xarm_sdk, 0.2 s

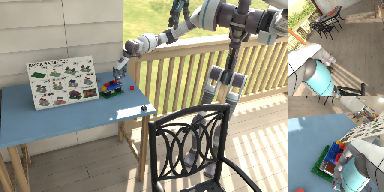R 404 -655 861, 0 0 -100, 95 -31 0, 0, tips 24 51 133, 27 68 135, 8 54 86. L 683 -127 1478, 0 0 -100, -100 0 0, 119, tips 21 14 152, 30 -130 154, 6 -130 154. Base. Camera 1707 310 1803, -72 -41 -56, -53 84 7
right.set_servo_cartesian([403.8, -655.1, 861.4, 179.8, 0.0, 71.9])
right.set_gripper_position(0)
right.move_thumb(23.9, 50.8, 133.0)
right.move_index(27.5, 67.6, 135.2)
right.move_middle(8.5, 54.3, 85.8)
left.set_servo_cartesian([683.4, -127.5, 1477.9, -180.0, -0.2, -90.0])
left.set_gripper_position(850)
left.move_thumb(21.4, 13.5, 151.9)
left.move_index(29.9, -129.6, 153.6)
left.move_middle(5.8, -130.1, 154.5)
base.move(0.0, 0.0, 0.0)

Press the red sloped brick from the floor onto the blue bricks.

right.set_servo_cartesian([397.6, -654.3, 868.1, 179.8, 0.0, 71.9])
right.set_gripper_position(1)
right.move_thumb(24.2, 52.3, 132.0)
right.move_index(27.7, 65.6, 135.1)
right.move_middle(8.4, 54.3, 85.6)
left.set_servo_cartesian([683.4, -127.2, 1477.9, -180.0, -0.2, -90.0])
base.move(-0.1, 0.1, 0.0)
